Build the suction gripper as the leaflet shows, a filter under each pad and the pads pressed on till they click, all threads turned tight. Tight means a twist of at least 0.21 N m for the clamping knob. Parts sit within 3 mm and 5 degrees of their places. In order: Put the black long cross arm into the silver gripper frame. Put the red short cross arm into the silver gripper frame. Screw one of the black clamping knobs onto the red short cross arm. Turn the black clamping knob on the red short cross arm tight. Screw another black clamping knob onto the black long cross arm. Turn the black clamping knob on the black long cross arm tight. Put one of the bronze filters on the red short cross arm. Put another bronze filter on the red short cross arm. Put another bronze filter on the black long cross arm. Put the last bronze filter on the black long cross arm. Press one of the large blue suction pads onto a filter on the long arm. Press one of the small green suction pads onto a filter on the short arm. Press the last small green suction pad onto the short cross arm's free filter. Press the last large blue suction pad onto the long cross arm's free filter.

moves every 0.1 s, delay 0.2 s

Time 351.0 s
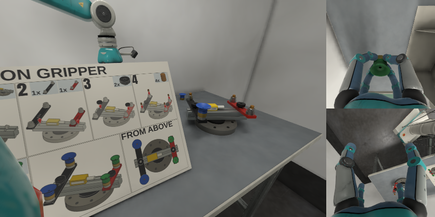C525 R629480252500600500425500566126t500427623i572500623m500572623r428500623e622448183 L456527365500600500594500465022t500516623i518500622m500481623r481500622e398453326 E541525

B504500496
B514500485
Lt500493497i492499497m501509496r509499496 B528499467
R504501501 B540498452
L504500502 B550498440
R501500500 B556497434
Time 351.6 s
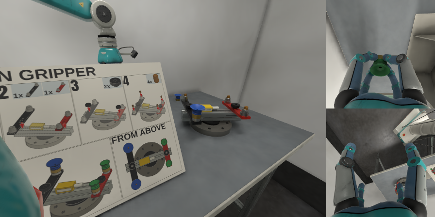C525 R629480252500600500425500567126t500427623i572500623m500572623r428500623e624448182 L456527365500600500594500465022t500516623i518500622m500481623r481500622e402453330 E541525

L500499500i493499497m501509496r510499496 B559495435
Li493499497m501509496r510499496 B556493442
Li493499497m501509496r510499496 B548493455
Li492499497m501509496r510499496 B536492478
L495497497i492499497m501509496r509499496 B523490502
